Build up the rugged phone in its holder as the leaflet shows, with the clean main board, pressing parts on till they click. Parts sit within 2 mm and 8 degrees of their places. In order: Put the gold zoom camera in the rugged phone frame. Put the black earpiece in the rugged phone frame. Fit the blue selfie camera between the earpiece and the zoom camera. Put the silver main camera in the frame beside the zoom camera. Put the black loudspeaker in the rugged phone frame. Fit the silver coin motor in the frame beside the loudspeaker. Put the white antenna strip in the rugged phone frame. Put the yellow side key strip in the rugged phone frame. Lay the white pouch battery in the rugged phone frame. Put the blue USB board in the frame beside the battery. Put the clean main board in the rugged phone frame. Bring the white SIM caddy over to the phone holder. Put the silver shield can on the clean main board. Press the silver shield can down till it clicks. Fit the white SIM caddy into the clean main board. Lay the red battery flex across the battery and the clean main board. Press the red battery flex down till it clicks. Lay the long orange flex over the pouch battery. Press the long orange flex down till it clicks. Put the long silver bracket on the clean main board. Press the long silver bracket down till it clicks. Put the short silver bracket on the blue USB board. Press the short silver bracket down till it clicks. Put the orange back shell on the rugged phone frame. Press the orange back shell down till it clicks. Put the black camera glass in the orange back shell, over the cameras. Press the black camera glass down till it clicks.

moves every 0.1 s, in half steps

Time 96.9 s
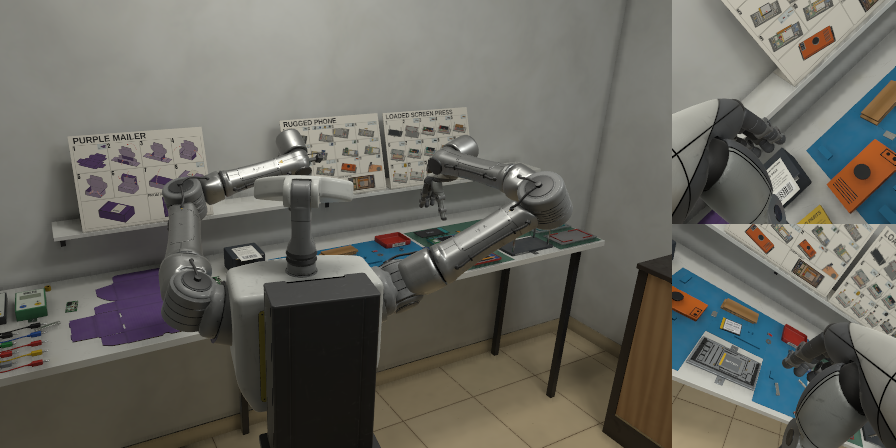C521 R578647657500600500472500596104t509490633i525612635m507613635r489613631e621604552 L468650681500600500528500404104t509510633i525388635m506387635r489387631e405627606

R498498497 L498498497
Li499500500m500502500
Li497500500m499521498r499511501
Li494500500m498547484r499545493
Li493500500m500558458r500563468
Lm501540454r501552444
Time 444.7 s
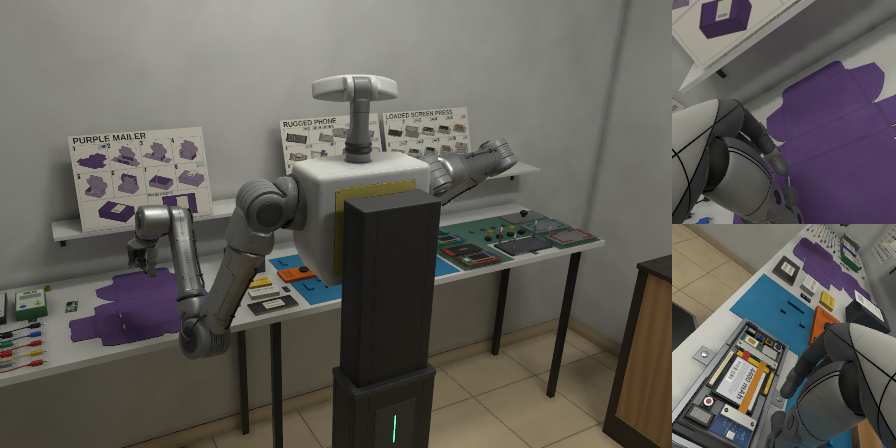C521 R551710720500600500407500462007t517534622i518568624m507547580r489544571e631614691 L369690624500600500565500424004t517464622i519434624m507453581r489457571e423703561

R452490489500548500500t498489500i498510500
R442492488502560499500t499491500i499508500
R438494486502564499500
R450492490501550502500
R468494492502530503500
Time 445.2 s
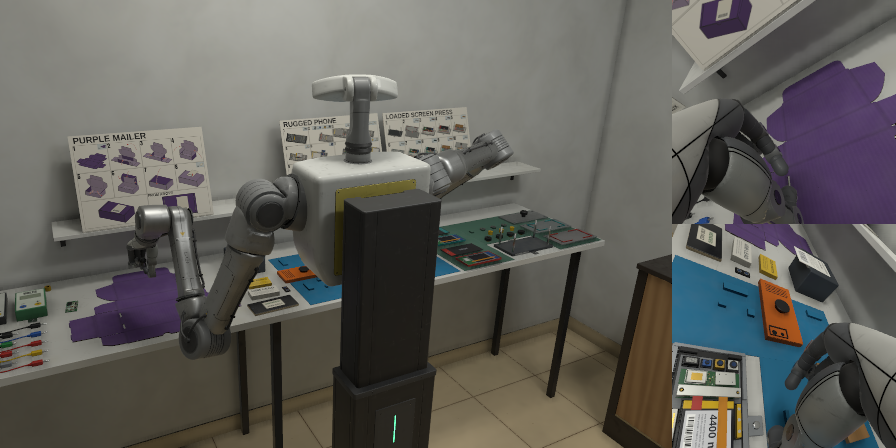C521 R538709718501600500400501506024t515522622i517579624m507547580r489544571e627608695 L369690624500600500566500424004t517464622i519434624m507453581r489457571e423703561

R478496493501520502500
R480498492500518500500
R479498494500520500500
R471500488498518501500
R474496491498518501500e387414551
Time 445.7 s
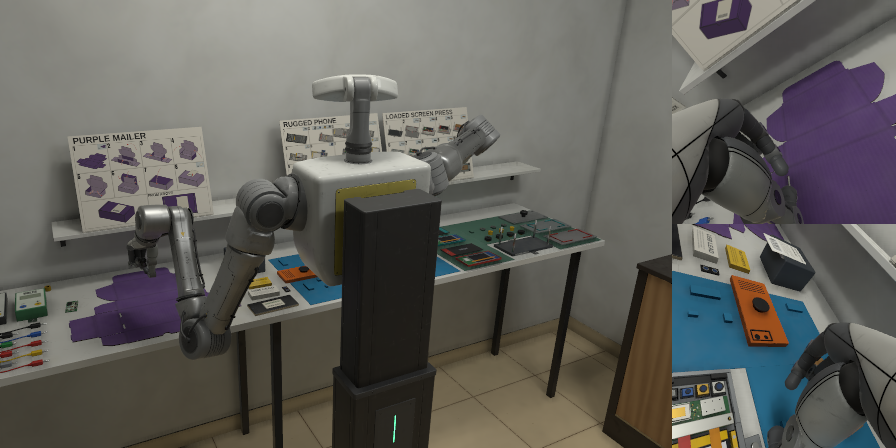C521 R531709716499600499404499528025t515522622i517579624m507547580r489544571e615597702 L369690624500600500566500424004t517464622i519434624m507453581r489457571e423703561

R479490494500520500500e414438533
R486492500503522498500e467478512
R492502498502522496500e484504508
R491504497501520497500e481504511
R484502494502520499500e474504512
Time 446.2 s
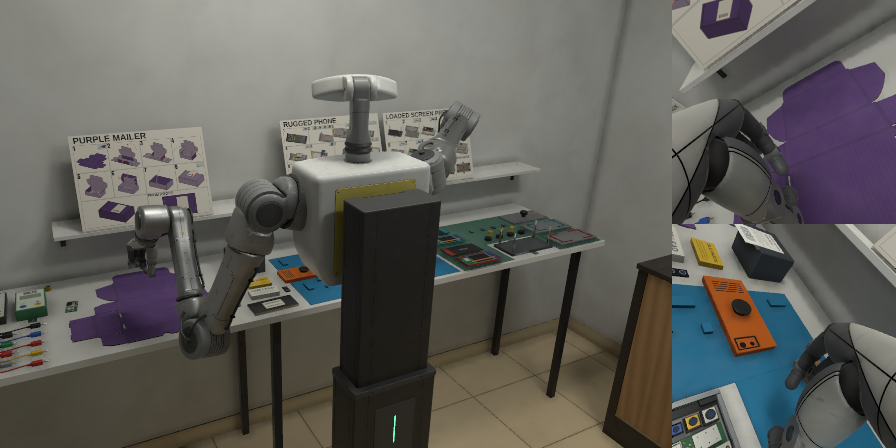C521 R527708716500600500410500543025t515522622i517579624m507547580r489544571e603589707 L369690624500600500566500424004t517464622i519434624m507453581r489457571e423703561

R478500493502522499500e474506512
R473498492500528500500
R455498489501544502500e443516523
R439500488503562501500e433538530
R435502486502570499500e429558531
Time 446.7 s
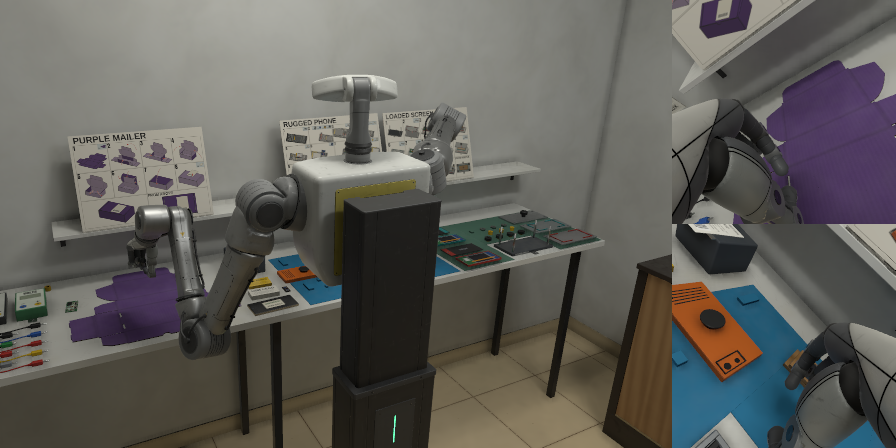C521 R518708715499600500427500569025t515522622i517579624m507547580r489544571e591593712 L369690624500600500566500424004t517464622i519434624m507453581r489457571e423703561

R434502484502570499500e428570529
R431500483502570499500e417580524
R431502483502570499500e398566520
R431502483502570499500e378548512
R430502484503570501500e372538503
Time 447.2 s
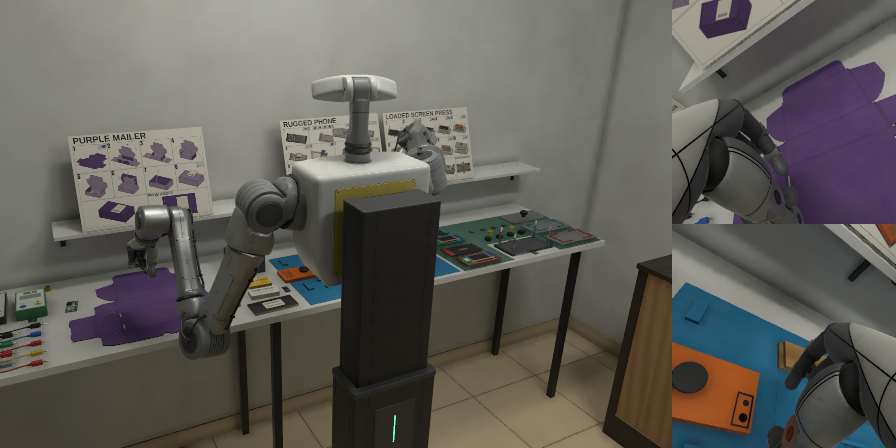C521 R499709712500600499489501599025t515522622i517579624m507547580r489544571e568609717 L369690624500600500566500424004t517464622i519434624m507453581r489457571e423703561

R428502486503570501500e379538494
R431504486502568499500e389538488
R438504486500562500500e402534483
R449506488500550500500
R464506493500538500500
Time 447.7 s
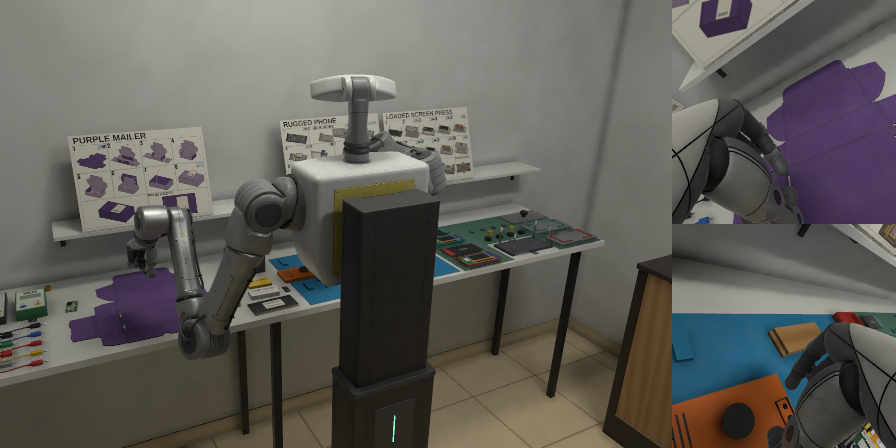C521 R483710709500600500541500591025t515522622i517579624m507547580r489544571e542617715 L369690624500600500565500424004t517464622i519434624m507453581r489457571e423703561

R479508494500524500500
R492506496
R499500498501502502500
R502498499
hold
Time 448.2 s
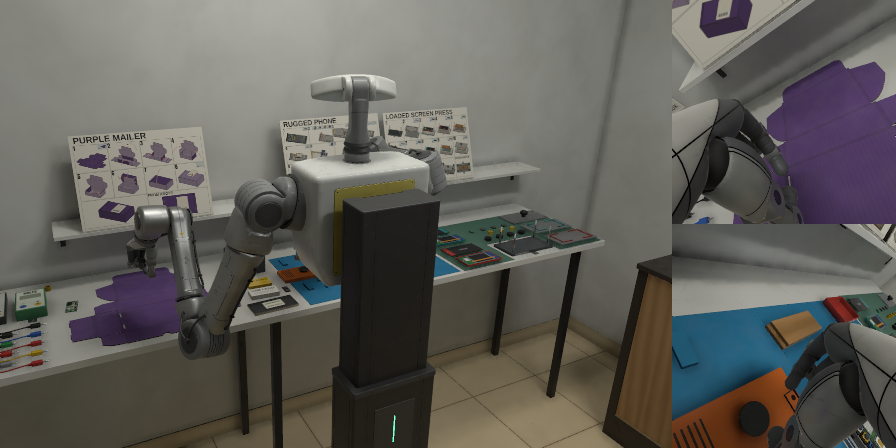C521 R479711708500600500554500584025t515522622i517579624m507547580r489544571e538620713 L369690624500600500565500424004t517464622i519434624m507453581r489457571e423703561

R502500499500500500500
hold
R498504501
R496512505
R494522506
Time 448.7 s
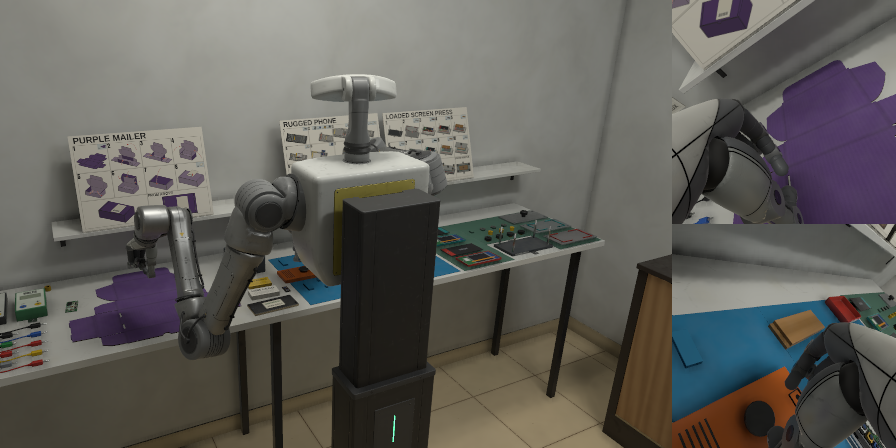C521 R478713709500600500554500584025t515522622i517579624m507547580r489544571e537621713 L369690624500600500566500424004t517464622i519434624m507453581r489457571e423703561

R493528507
R495530503
R498528501
R500524500
R502520499e492512496
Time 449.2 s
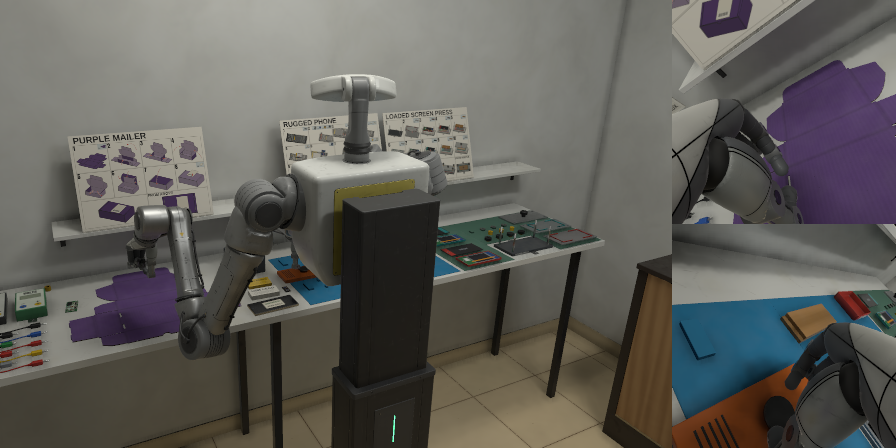C521 R477721710500600500554500584025t515522622i517579624m507547580r489544571e536627711 L369690624500600500565500424004t517464622i519434624m507453581r489457571e423703561

R503516498
R504510499
R502506499
hold
R502498499
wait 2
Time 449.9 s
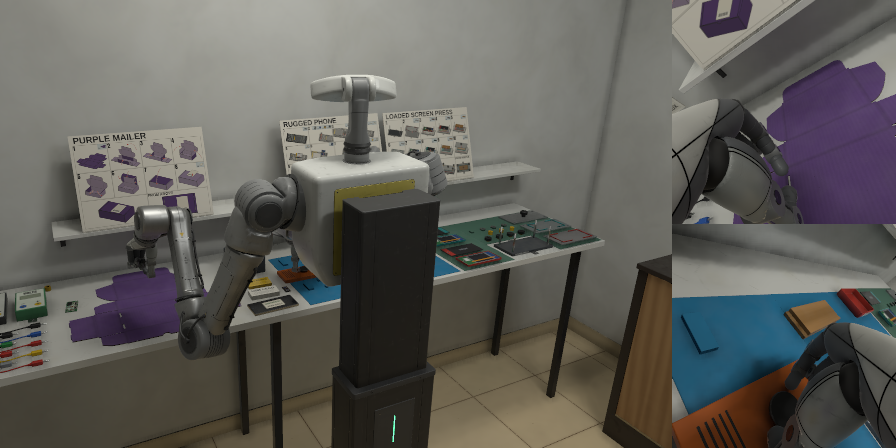C521 R477723710500600500554500584025t515522622i517579624m507547580r489544571e535628711 L369690624500600500565500424004t517464622i519434624m507453581r489457571e423703561

hold
R504498499
R506500501
R506500501
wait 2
Rt500501500i500499500
Rt501504500i501496500
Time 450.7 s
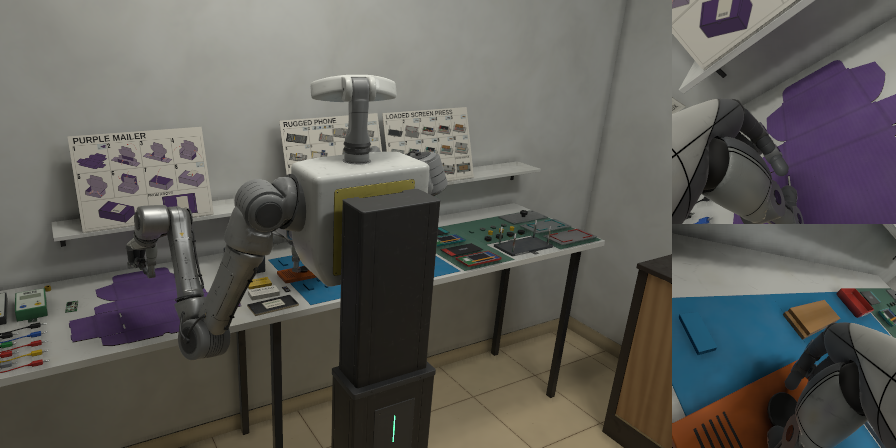C521 R477723710500600500554500584025t515522622i517579624m507547580r489544571e535628711 L369690624500600500565500424004t517464622i519434624m507453581r489457571e423703561

Rt501505500i501495500
Ri501495500
Rt501504500i500495500
Rt500499500i500499500
Rt500503500i500497499m500500499r500500499
Rt500504499i500496498m500500497r500500497
Rt500505499m500500496
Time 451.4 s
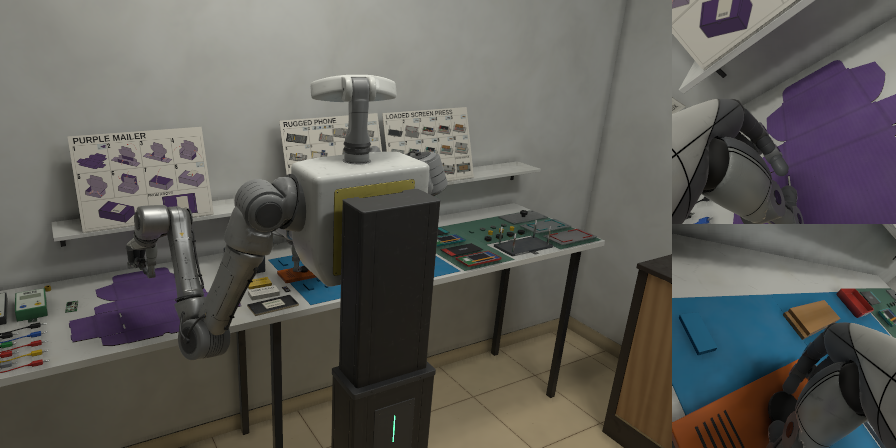C521 R477723710500600500554500584017t516527622i517573623m507547579r489544570e535628711 L369690624500600500565500424004t517464622i519434624m507453581r489457571e423703561

Rt500505499i501495499r500500497
Rt500505499m500500497r500500497
Rt500505499m500500497r500500497
Rt500505499m500500497r500501497
Rt500505499m500501497
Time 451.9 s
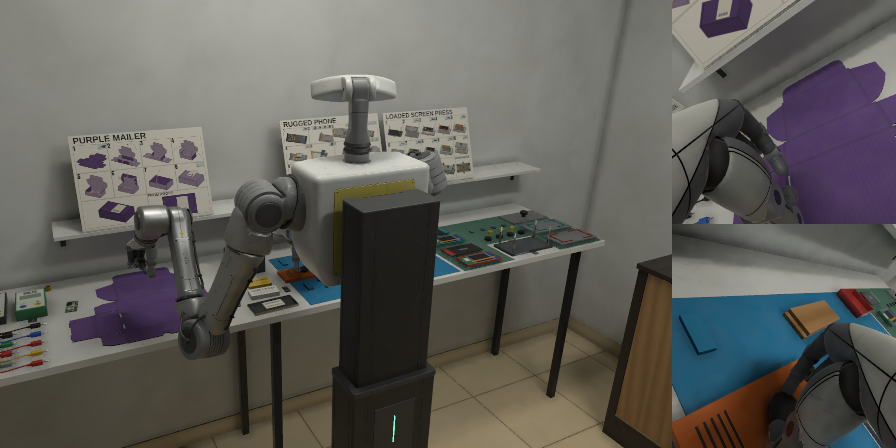C521 R477723710500600500554500584016t516527622i518573623m507547574r489544565e535628711 L369690624500600500565500424004t517464622i519434624m507453581r489457571e423703561

R503486498t500505499
R504470499500498500500t500505499
R511460502500482500500t500505499r500501499
R524462503500460500500t500503500i500497499m500500499e536452517
R536468503500440500500
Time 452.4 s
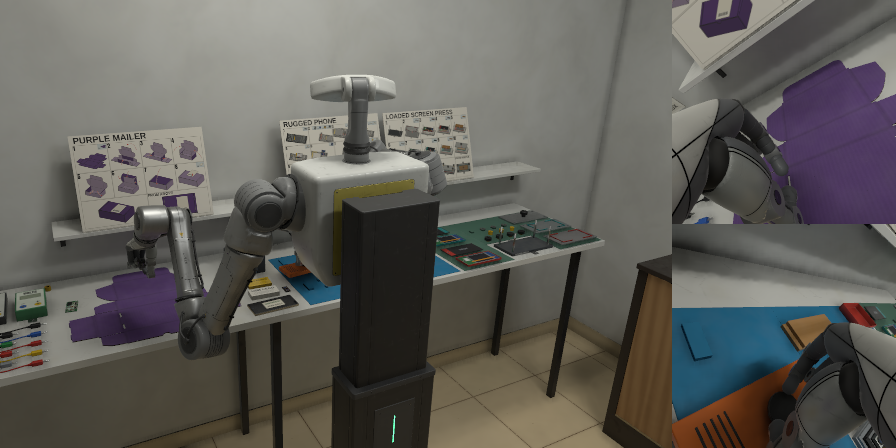C521 R479716710500600500542500591017t516527622i518573624m507548571r489545563e539622713 L368690624500600500565500424004t517464622i519434624m507453581r489457571e423703561

R543474503500428500500t500504499i500496499
R544480504498424501500t500505498i501495498e586458517
R547484505498422501500t500506498m500500499r500500498e593456513 Le498500504
R547488505500420500500t500507498i501494497m500501498r500501498e600460510
R547490505498420501500t500508498i501493497m500501498e604464501
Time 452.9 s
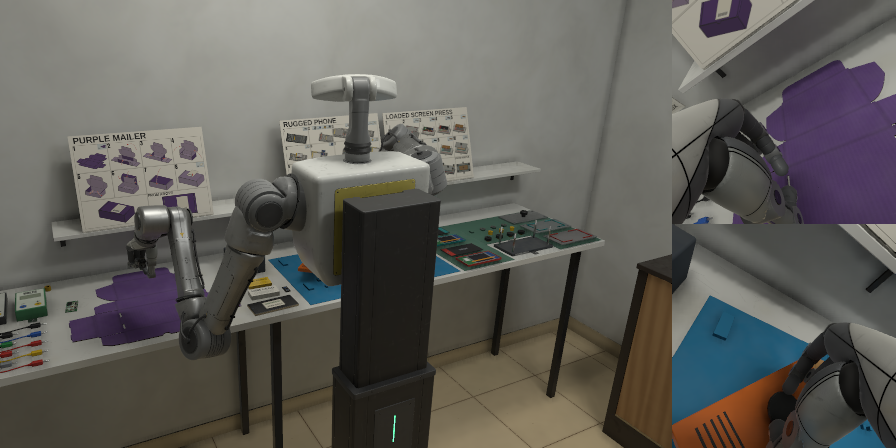C521 R489712711501600500482500598017t516527622i518573623m507548570r489546562e561610718 L369690624500600500565500424004t517464622i519434624m507453581r489457571e423703561

R545490506498420501500t500508498r499501499e621482494
R544492504498420501500t500508498i501493498m500500499
R547492505498420501500t500508498r500500499
R546492508498420501500t500508498
R545494506497420502500t500507499
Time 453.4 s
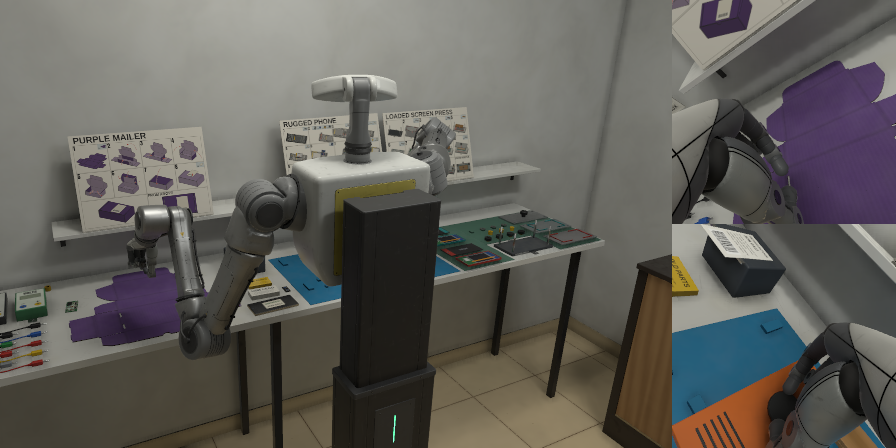C521 R501710713501600501417500555017t516528622i518573623m507549568r489547560e588604714 L369690624500600500565500424004t517464622i519434624m507453581r489457571e423703561

R543494507497420502500t500507499
R545494506498420501500t500507498
R543494507498422501500t500507498
R543496507497422499500t500507498e516500494
R543496507497420499500t500507498
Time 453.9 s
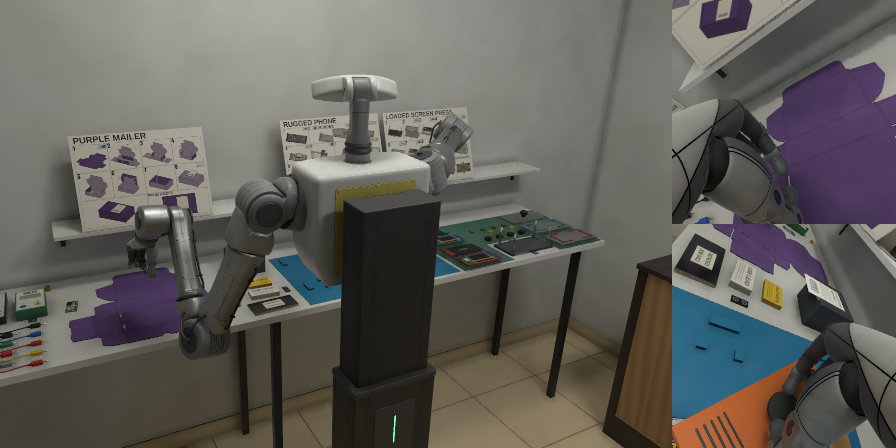C521 R512708714500600501401500486016t516528622i518572623m507549568r489547560e600600710 L369690624500600500565500424004t517464622i519434624m507453581r489457571e423703561

R546498508499420498500t500507498
R543496507497422499500t500507498
R539496505496428498500t500507498
R534496504498436497500t500507498
R525496505499450498500t500507498
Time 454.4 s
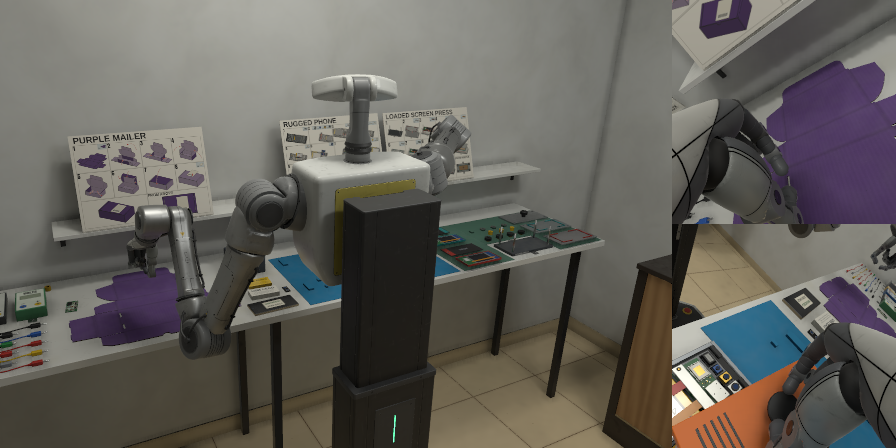C521 R523708716499600500432500427016t516528622i518572623m507549568r489547560e597602712 L369690624500600500565500424004t517464622i519434624m507453581r489457571e423703561

R518496505499464498500t499507498
R510498501499478498500t499507498
Rt499507498
Rt499505498i501495498
Rt499503499i500498499r500500501
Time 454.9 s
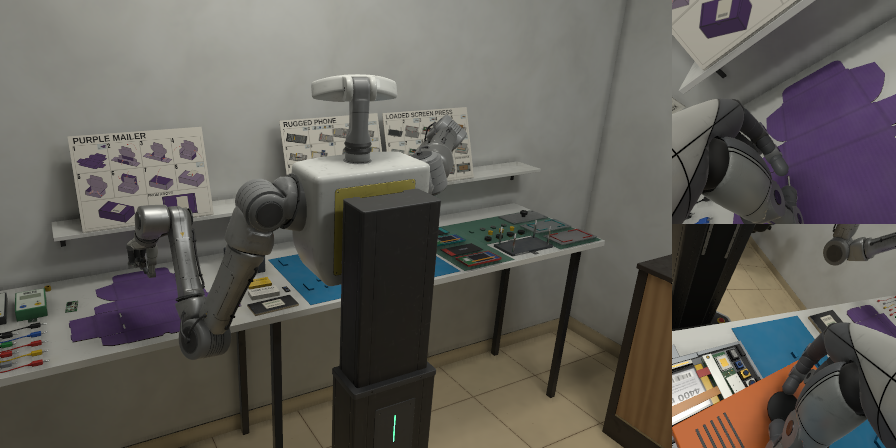C521 R525708716500600500446500416016t516528622i518572623m507549568r489547560e594602712 L369690624500600500565500424004t517464622i519434624m507453581r489457571e423703561

Rt499503499m500499502r500499502
Rt499503499m500499503r500499503
Rt499503499
R499498498t499503499m500500502
Rt499503499
Rt499503499r500499501
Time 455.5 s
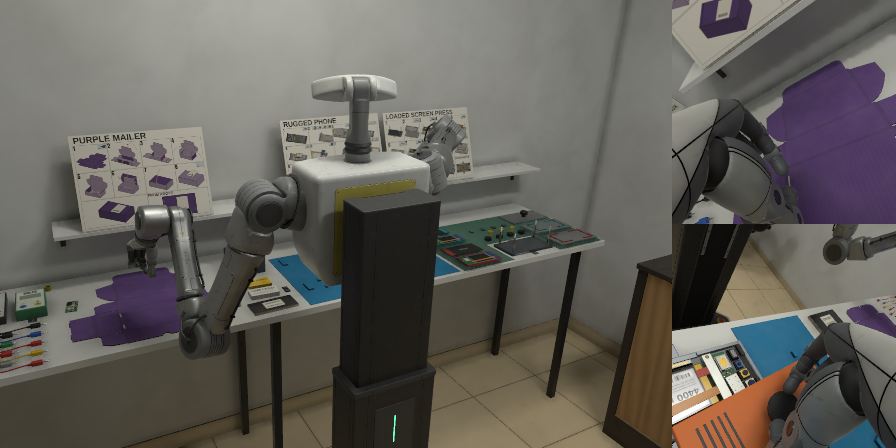C521 R525708716500600500446500416016t516528622i518573623m507548572r489545563e594602713 L369690624500600500565500424004t517464622i519434624m507453581r489457571e423703561

Rt499503499
R501498497t499503499
R504498495t499503499
R514500488t499503500
R525504483t499503500
R534506479t499503499
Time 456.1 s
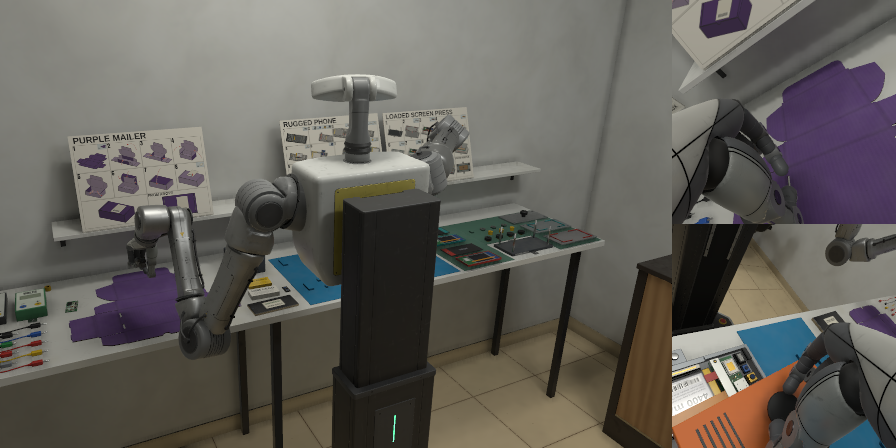C521 R528708714500600500445500416016t516528622i518573623m507548572r489545564e596602712 L369690624500600500565500424004t517464622i519434624m507453581r489457571e423703561

R539508476t499503499
R544510473t499503499
R546512472t499503499
R545514474t499503499e538510484
R543518474t499503499e532516486
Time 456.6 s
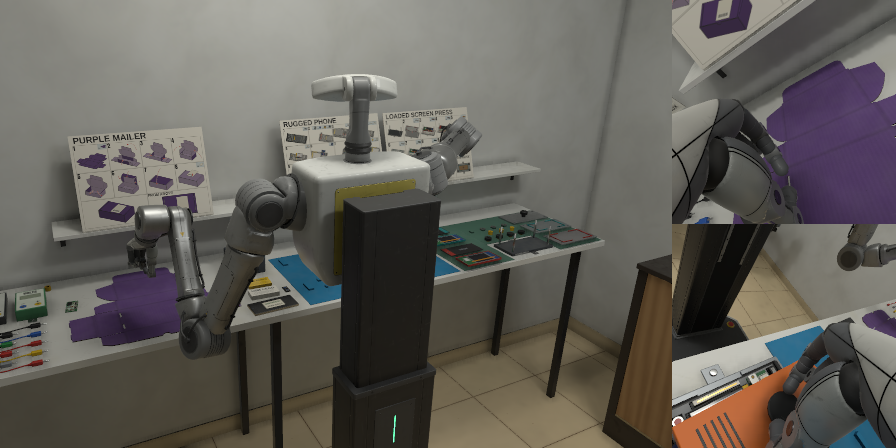C521 R539711708500600500446500416016t516528622i518573623m507548572r489545564e606602708 L369690624500600500565500424004t517464622i519434624m507453581r489457571e423703561

R538522477t499503499
R528524481t499503499
R515524490t499503499
R506524494t499503499
R501518497t499503499
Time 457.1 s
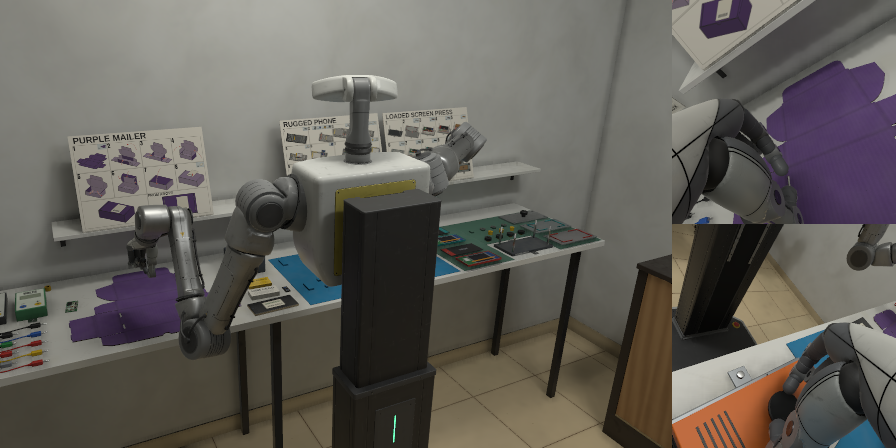C521 R545719705500600500446500416016t516528622i518573623m507548572r489545564e610606706 L369690624500600500566500424004t517464622i519434624m507453581r489457571e423703561

R501512497t499503499
Rt499503499
Rt499503499
R501498497t499503500
Rt499503500
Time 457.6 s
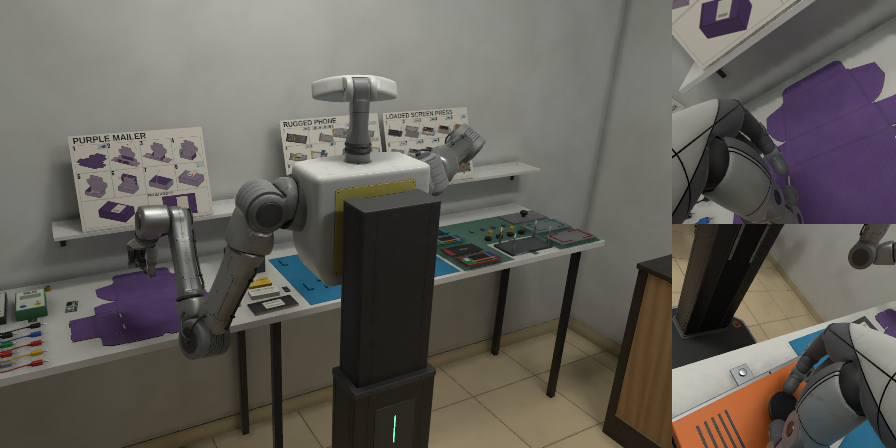C521 R545720705500600500446500416017t516527622i518573623m507548572r489545564e609607707 L369690624500600500565500424004t517464622i519434624m507453581r489457571e423703561

Rt499503499
R501496497502498499500t499503499
R502496499t499503499
R501498497t499503499
R501502497501502502500t499503499
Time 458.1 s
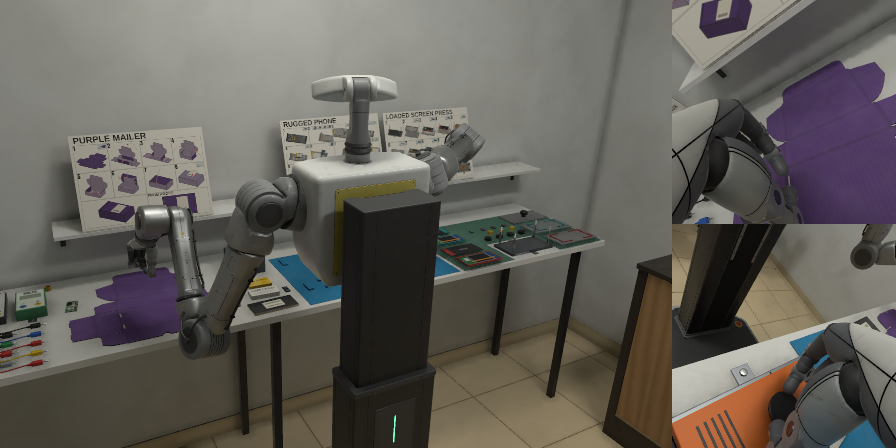C521 R545720705500600500446501416017t516527622i518573623m507548572r489545564e609607707 L369690624500600500565500424004t517464622i519434624m507453581r489457571e423703561

R502502499501504502500t499503499
R502500499500504500500t499504499
R502498499500504500500t499503499
R500498500t499503499
R498498501500502500500t499504499i501496499
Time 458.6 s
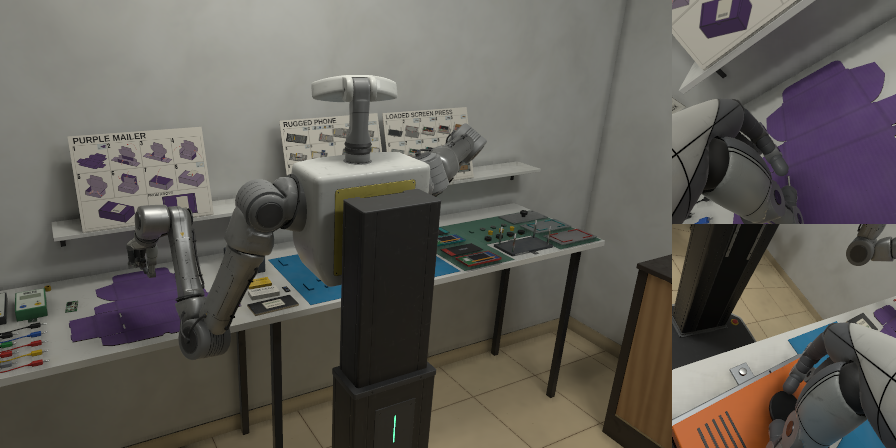C521 R545720705500600500444500417017t516527622i518573623m507548572r489545564e610607706 L369690624500600500565500424004t517464622i519434624m507453581r489457571e423703561

Rt499503499
R496500498t499504499r500501499
R497500495500498500500t498503499i500497499
R498498494500496500500t499503499i500497500
R501498494502496499500t499504499
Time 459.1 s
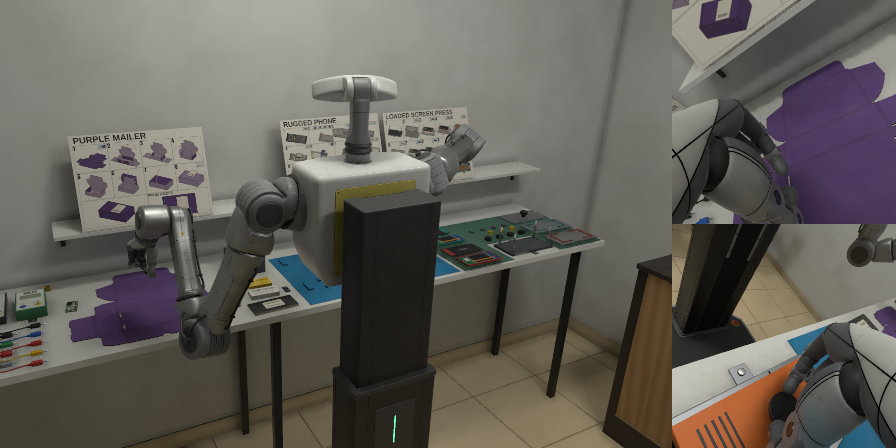C521 R545720705500600500444500417017t516527622i518572623m507548572r489546563e609608707 L369690624500600500565500424004t517464622i519434624m507453581r489457571e423703561

R504498495502496499500t499504499r500499501
R505500497500496500500t499504499
R506500498500496500500t499504499
R506500501500496500500t499505499
R502500503500496500500t499506499i501497499r500501499
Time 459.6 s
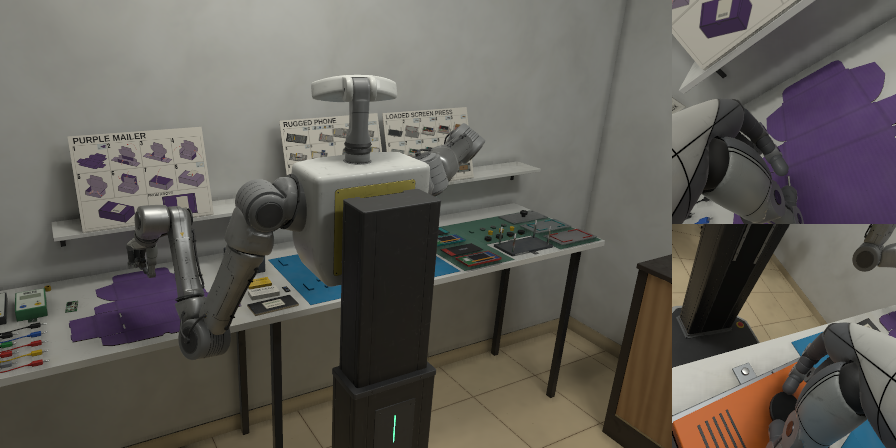C521 R545720705500600500448500415016t516528622i518573623m507548572r489545564e609607707 L369690624500600500566500424004t517464622i519434624m507453581r489457571e423703561

R499500503t499506499i501495499m500500498r500501498
R498500501t499506498i501494498
R496500501t499506498i501493498m500501497r500501498
R496500498t499507498i501492498r500501498
R497500495503502501500t499507498
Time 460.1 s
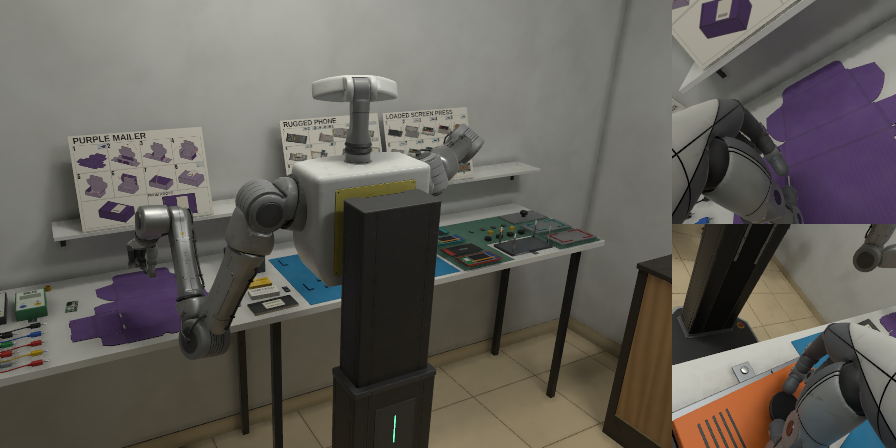C521 R545720705500600500448500414017t516528622i518572623m507549569r489546561e608608707 L369690624500600500565500424004t517464622i519434624m507453581r489457571e423703561

R499500496503504501500t499507498i501493498m500500499
R502500496500504500500t499508498
Rt499508498
R502502499t499508498
Rt499508498
Rt499508498
Rt499508498
Rt499508498
Rt499512497i501490497m500500501
R501504497t500520493i503483493r500499501
R501508497t501525491i504479490
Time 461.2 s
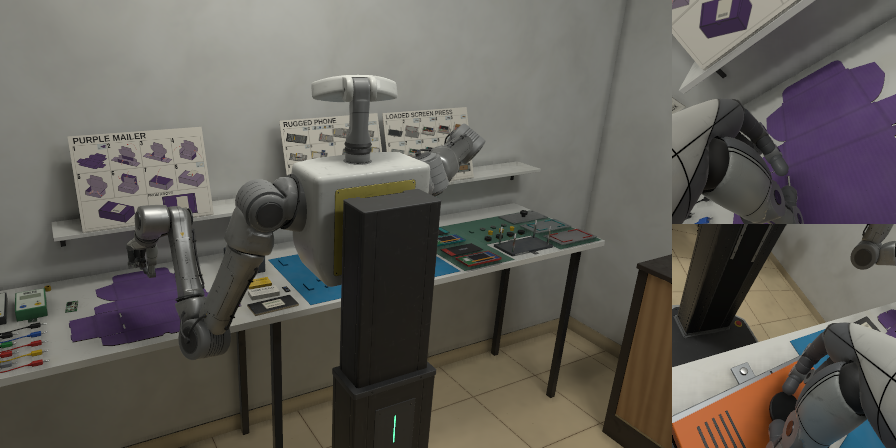C521 R545720705500600500446500416016t516527622i518572623m507549568r489547561e609608707 L369690624500600500565500424004t517464622i519434624m507453581r489457571e423703561

R501514497t500522493i503481492
R501518497t500519495i502484495
R502522499t501514497i502487496m500500501
R502526499t500511499i501491498m500499502r500500501
Rt500507500i500495500m500499503r500499503
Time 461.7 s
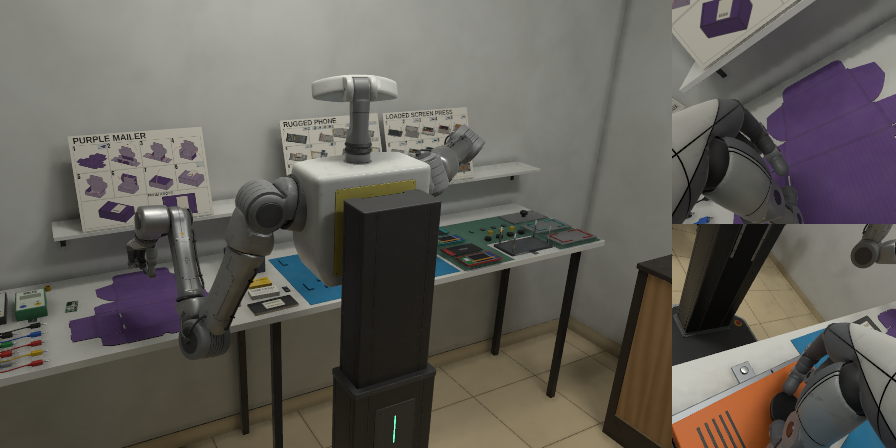C521 R545721705500600501446500416017t516526620i518571621m507548570r489546562e609609707 L369690624500600500565500424004t517464622i519434624m507453581r489457571e423703561

R503520498t500506501i500497501m500499504r500499504
R504514499
R502506499m500500503r500500503
R500496500t501507499i501495499
R499494498t501507499i501493499
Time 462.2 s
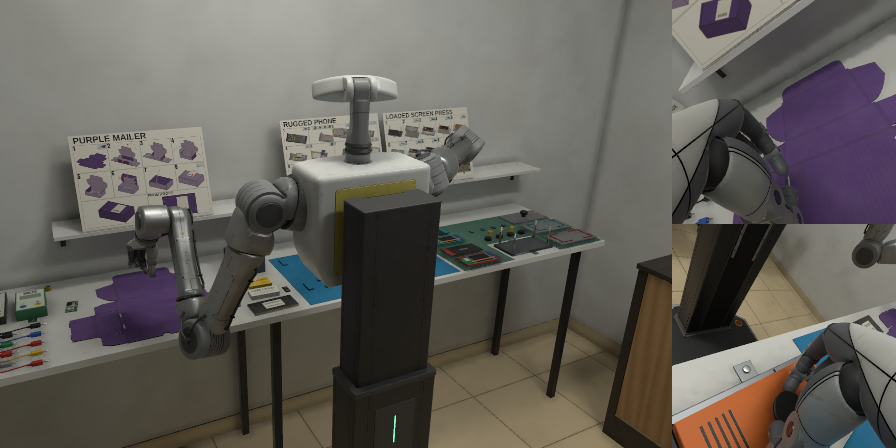C521 R545722705500600500446500416017t516527622i518573623m507547575r489545567e609609707 L369690625500600500565500424004t517464622i519434624m507453581r489457571e423703562

Rt500508499i501492498
Rt500509498i501491497r500500499
hold
Rt501510497i502490496m500500499
Rt500507499i501493498
Rt500501500i500498500m499500500
Rt500499500i500501500m500500501
Ri500501500
Rt500499500i500501500
Rt500499500i500501500
Rt499496500i499504500
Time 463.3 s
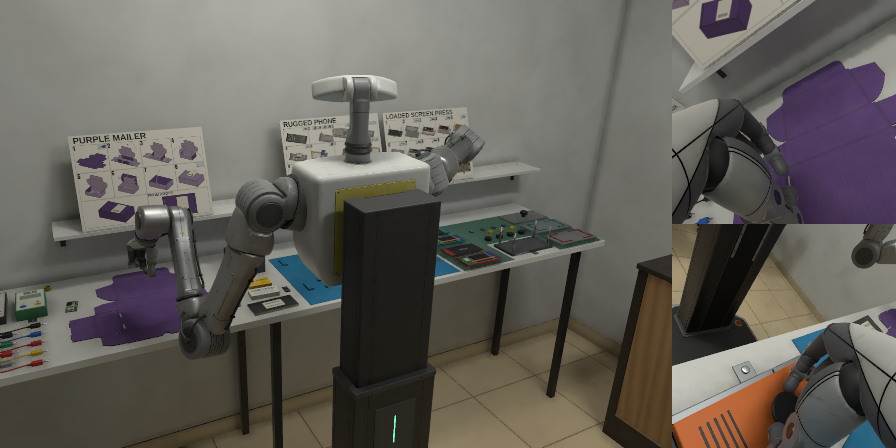C521 R545721705500600500446500416020t515525622i518574624m507547575r489545566e609609707 L369690624500600500565500424004t517464622i519434624m507453581r489457571e423703561

Rt499495500i499506500m500500502r500499502
Rt499496500m500500503r500499504
Rt500499500i500502500m500500504
Rt500501500r500500503
hold
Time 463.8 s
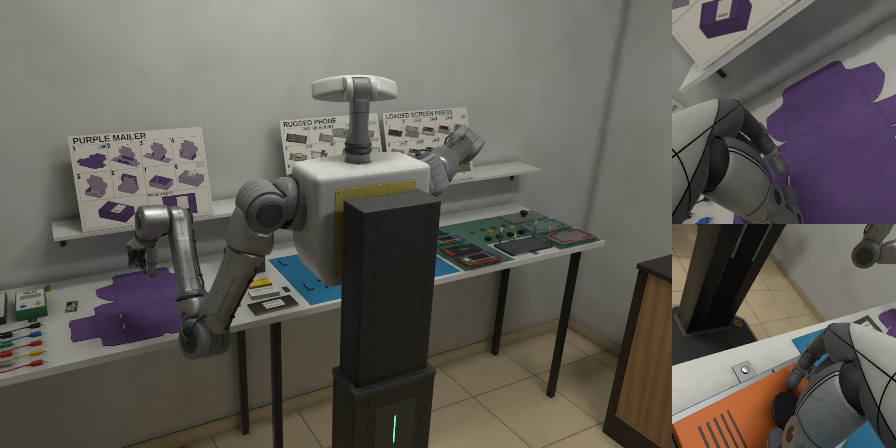C521 R545721705500600500446500416027t515521622i517580624m507547579r489544570e609609707 L369690624500600500565500424004t517464622i519434624m507453581r489457571e423703561

R502494499m500500501
R501484497
R499474498
R492466503
R487462506
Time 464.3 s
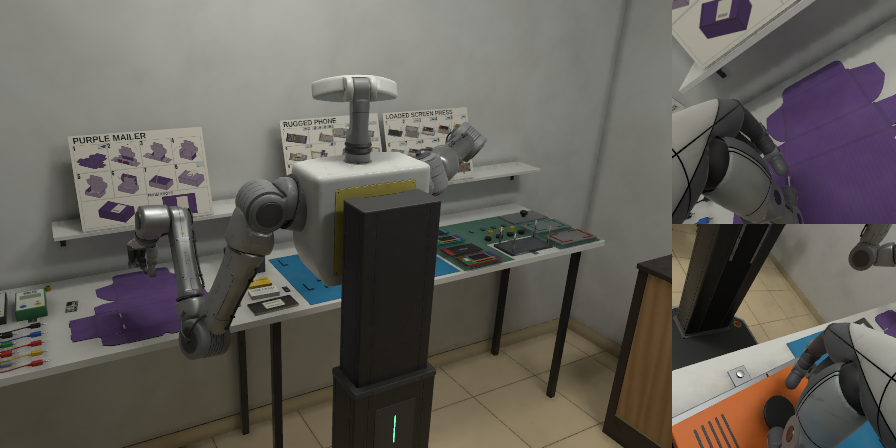C521 R544717705500600501446501416026t515521622i517580624m507547580r489544571e610605706 L369690624500600500565500424004t517464622i519434624m507453581r489457571e423703561

R484466508
R486476507
R492488503
R497496499
hold
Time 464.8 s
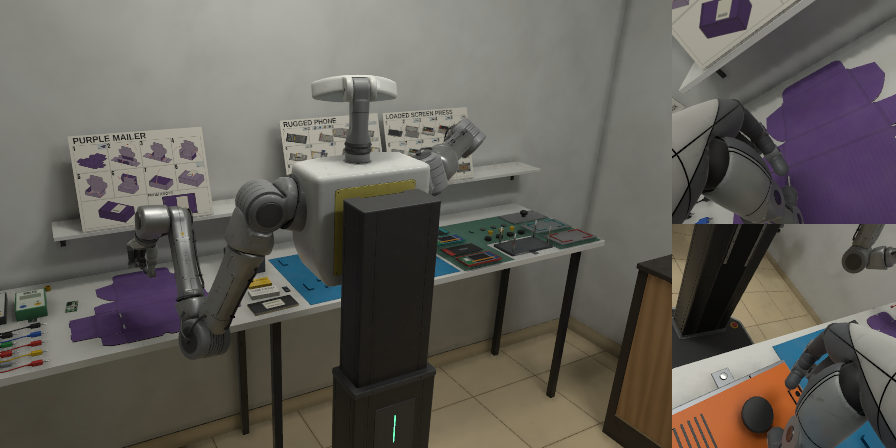C521 R542712707500600501446500416026t515521622i517580624m507547580r489544571e609603707 L369690624500600500565500424004t517464622i519434624m507453581r489457571e423703561

hold
R488496493500510500500
R476494489500520500500t500503500i500496499m500500499r500500499
R460494483500532500500t500501500i500499500m499500500r500500501
R445494479500542500500t500502500i500498500r500499500
